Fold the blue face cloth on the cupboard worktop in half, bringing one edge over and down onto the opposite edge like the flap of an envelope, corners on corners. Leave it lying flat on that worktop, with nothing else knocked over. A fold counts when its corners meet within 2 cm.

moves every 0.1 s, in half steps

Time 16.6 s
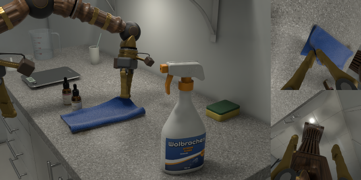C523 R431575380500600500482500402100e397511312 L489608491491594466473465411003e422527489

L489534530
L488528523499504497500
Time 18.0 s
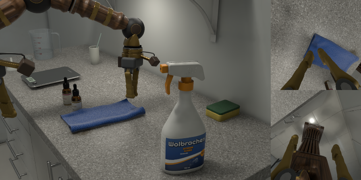C523 R431575380500600500482500402100e397511312 L496605484497599487469487406013e424522480

L537538436530500493500
L523552453522500495500
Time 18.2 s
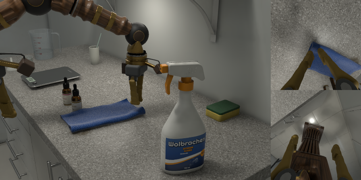C523 R431575380500600500482500402100e397511312 L499608478498600496468496405013e426522472

L510550476
L500542488
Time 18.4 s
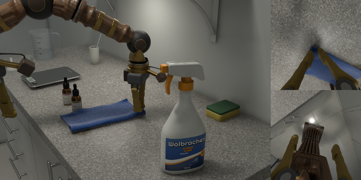C523 R431575380500600500482500402100e397511312 L501613476499600499469499405013e428524468

L495524497
L495512501501500498500
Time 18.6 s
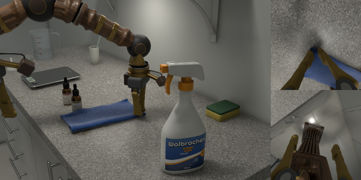C523 R431575380500600500482500402100e397511312 L501615476499600500469499405013e429526467

hold
hold
L493500500
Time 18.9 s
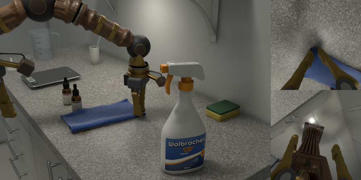C523 R431575380500600500482500402100e397511312 L501615476500600500469500405013e429526467

hold
hold
L496482502500500500513
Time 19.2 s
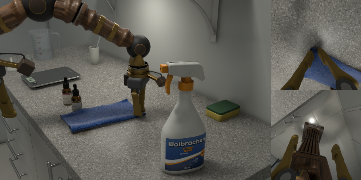C523 R431575380500600500482500402100e397511312 L501615476500600500469500405013e429526467

L497464505500500500540
L496440507500500500540
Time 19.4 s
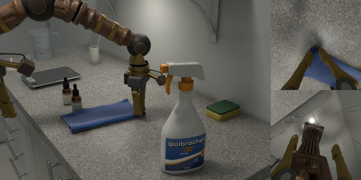C523 R431575380500600500482500402100e397511312 L501614476500600500468500405017e429525467

L492424509500500500540
L483414509501500498540
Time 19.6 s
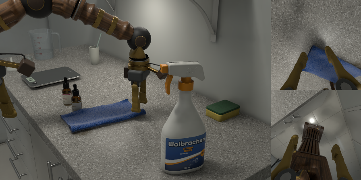C523 R431575380500600500482500402100e397511312 L501608477500600500468500405064e428522468

L472410508501500498536
L453410509
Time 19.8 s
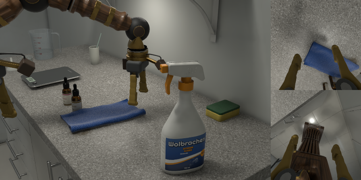C523 R431575380500600500482500402100e397511312 L500601478500600500468500405100e425518468

L437408511e474454493
L421414515
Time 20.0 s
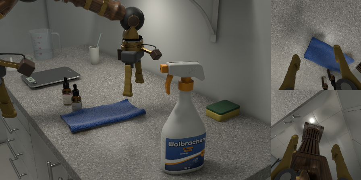C523 R431575380500600500482500402100e397511312 L497595478501600500468500405100e420511469

L408418517
L395426523
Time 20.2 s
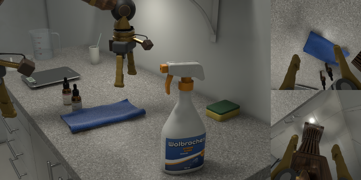C523 R431575380500600500482500402100e397511312 L489587480501600500468500405100e414503469

L387434528
L383442532
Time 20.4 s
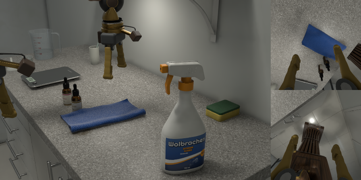C523 R431575380500600500482500402100e397511312 L480581482501600500468500405100e406496470

L382450534
L383460535
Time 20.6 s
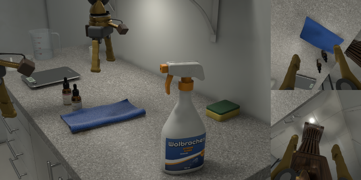C523 R431575380500600500482500402100e397511312 L471577485501600500468500405100e397491472

L390470534
L412480529
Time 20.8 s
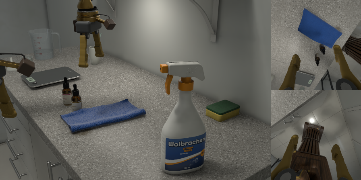C523 R431575380500600500482500402100e397511312 L462574487501600500468500405100e389487473

L435488522
L462494512
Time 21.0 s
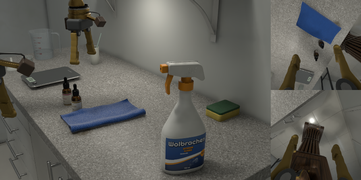C523 R431575380500600500482500402100e397511312 L456573489501600500468500405100e384485474

L480496506
hold
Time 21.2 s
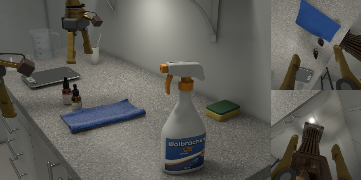C523 R431575380500600500482500402100e397511312 L454573490501600500468500405100e382485474

hold
hold
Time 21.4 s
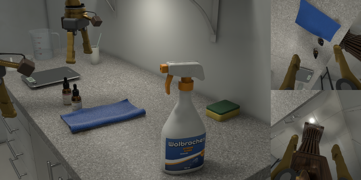C523 R431575380500600500482500402100e397511312 L454573490500600500468500405100e382484474

L510506503500500500460
L524514507500500500460
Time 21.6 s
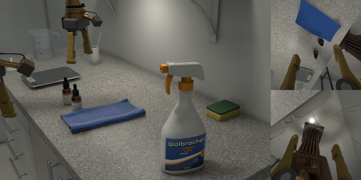C523 R431575380500600500482500402100e397511312 L454573490500600500468500405094e383485474

L547528515500500500460
L566540519500500500460
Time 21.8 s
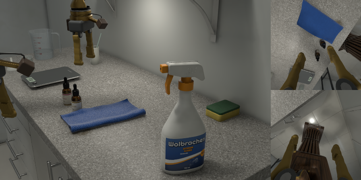C523 R431575380500600500482500402100e397511312 L459575491500600500468500405057e386486475

L580552523500500500460
L586560524500500500460
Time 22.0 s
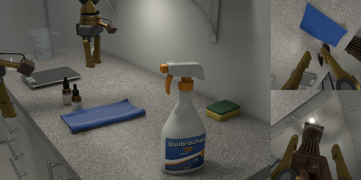C523 R431575380500600500482500402100e397511312 L466580493499600500468500405021e393490477

L586568524501500498469
L584572523
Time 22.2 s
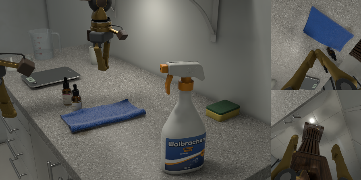C523 R431575380500600500482500402100e397511312 L473586495499600500468500405000e401495478

L575576522
L568578520
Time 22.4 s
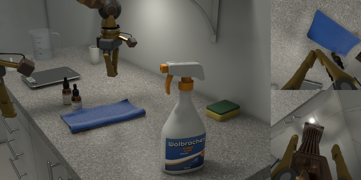C523 R431575380500600500482500402100e397511312 L480592497499600500468500405000e408502479

L555580517
L541578513
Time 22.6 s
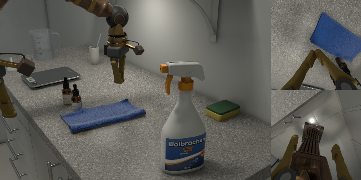C523 R431575380500600500482500402100e397511312 L485599498499600500468500405000e414508480

L528566508
L516548505
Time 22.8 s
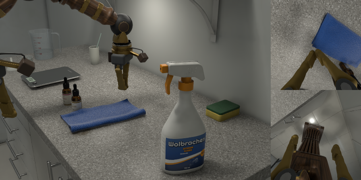C523 R431575380500600500482500402100e397511312 L487604499499600500468500405000e418513481

L506526501
L499510502
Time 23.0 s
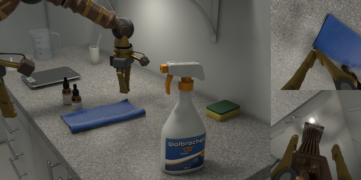C523 R431575380500600500482500402100e397511312 L488607499500600500468500405000e419515481

hold
hold
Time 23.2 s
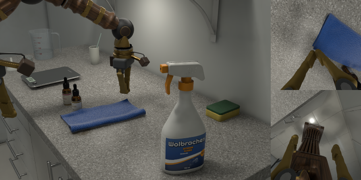C523 R431575380500600500482500402100e397511312 L488607499500600500468500405000e420516481

hold
L496508502
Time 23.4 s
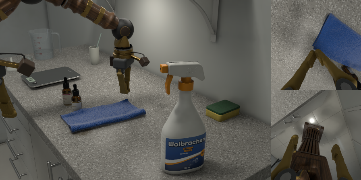C523 R431575380500600500482500402100e397511312 L488607499500600500468500405000e419516481

L500516504
L502526508
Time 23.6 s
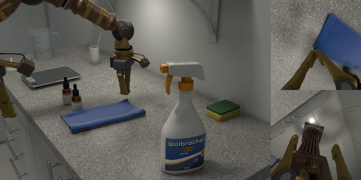C523 R431575380500600500482500402100e397511312 L489609499500600500468500405000e420516481

L503528511
L500528512
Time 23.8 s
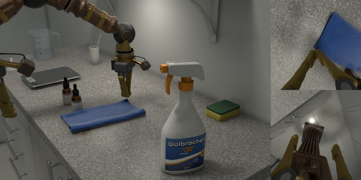C523 R431575380500600500482500402100e397511312 L489611500500600500468500405000e421518482

L498524511
L498520508
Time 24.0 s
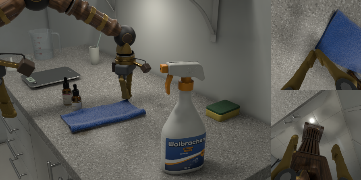C523 R431575380500600500482500402100e397511312 L490613501500600500468500405000e422520482

L497516505500500500500
L496510502
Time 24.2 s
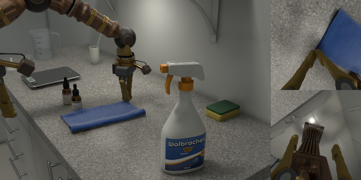C523 R431575380500600500482500402100e397511312 L490615502500600500468500405000e422522483

L495504501
hold
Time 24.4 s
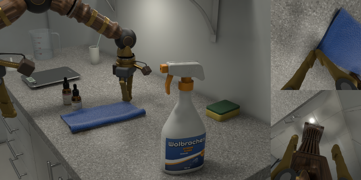C523 R431575380500600500482500402100e397511312 L490615502500600500468500405000e423522483

hold
hold
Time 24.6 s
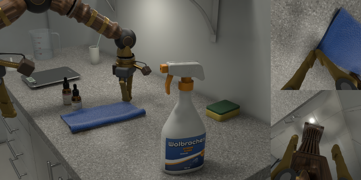C523 R431575380500600500482500402100e397511312 L490615502500600500468500405000e423522483

L496480500
L496460500500500500540
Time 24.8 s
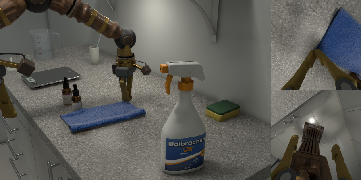C523 R431575380500600500482500402100e397511312 L490614502500600500468500405000e423522483

L494436499500500500540
L489422498500500500540
